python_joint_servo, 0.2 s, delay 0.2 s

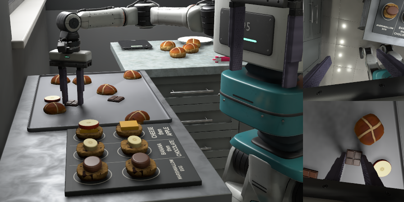R joints 78 77 -78 89 87 -90 -35, 436 -497 18, 0 0 -100, 72 -69 0, 43. L joints 134 60 -96 110 123 -112 55, 345 283 272, 0 0 -100, 0 -100 0, 128. Torso joints 365. Base. Camera 891 872 465, -46 -84 -30, -88 48 0
right.servo_j([1.365, 1.345, -1.363, 1.554, 1.527, -1.573, -0.603])
right.gripper.move(0.043)
left.servo_j([2.339, 1.045, -1.672, 1.918, 2.149, -1.956, 0.968])
left.gripper.move(0.128)
torso.move(0.365)
base.move(0.000, 0.000, 0.000)

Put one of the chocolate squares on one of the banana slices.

right.servo_j([1.412, 1.321, -1.326, 1.578, 1.533, -1.658, -0.573])
right.gripper.move(0.042)
left.servo_j([2.339, 1.046, -1.673, 1.917, 2.148, -1.956, 0.967])
